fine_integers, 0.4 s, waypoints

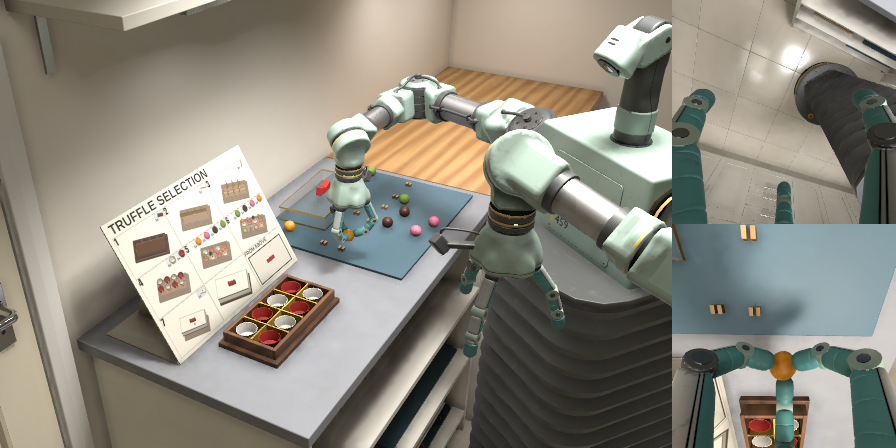R 351 -442 928, -1 0 -100, -14 99 0, 21, tips 0 -19 132, 15 8 132, -16 10 132. L 410 192 1158, 0 0 -100, 0 -100 0, 142, tips 0 82 147, 71 -41 147, -71 -41 147. Base. Camera 946 860 1786, -34 -79 -50, -92 40 0
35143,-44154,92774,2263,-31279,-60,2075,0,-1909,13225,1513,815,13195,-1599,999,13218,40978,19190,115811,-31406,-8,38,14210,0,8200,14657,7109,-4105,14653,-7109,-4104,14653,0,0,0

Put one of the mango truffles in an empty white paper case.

43505,-36814,92997,-248,-31431,-31,606,0,-1549,13031,1084,627,12924,-1200,599,13018,40928,19199,115837,-31417,-7,47,14210,0,8202,14656,7109,-4105,14652,-7109,-4104,14653,9,10,0
